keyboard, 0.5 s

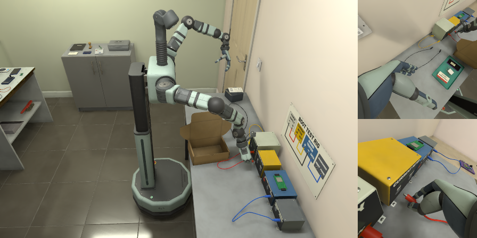R 418 1102 1030, 37 92 14, 2 15 -99, 3, tips 14 27 105, 14 47 106, 5 38 54, -8 36 47. L 304 778 1665, -59 67 -44, -80 -57 20, 81, tips 13 10 103, 18 -89 104, 3 -89 105, -11 -90 102. Base. Camera 1150, 0 60 80, 100 1 0

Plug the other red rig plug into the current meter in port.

R> d12 f2 l4 x3
